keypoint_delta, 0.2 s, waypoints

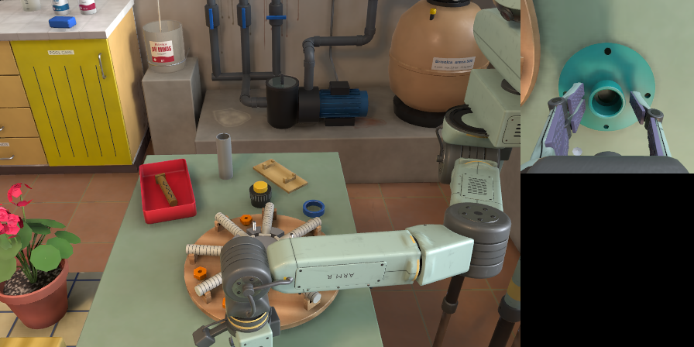R -33 745 498, 0 100 0, 31 0 -95, 67. Base. Camera 775, -1 56 83, 100 2 0

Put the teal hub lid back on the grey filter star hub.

R500500501508500474491500525
